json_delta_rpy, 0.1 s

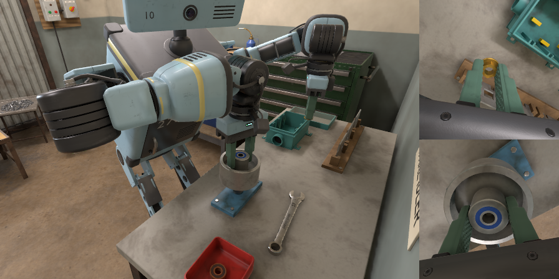R 443 -65 976, -1 0 -100, -18 -98 0, 41. L 459 222 1016, -1 0 -100, -51 86 0, 16. Base. Camera 769 -451 1323, -65 57 -50, 67 74 -1

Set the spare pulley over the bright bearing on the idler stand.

{"right": {"position": {"x": 0.0, "y": -0.2, "z": -4.4}, "grip": 0.29}, "left": {"grip": 0.07}}
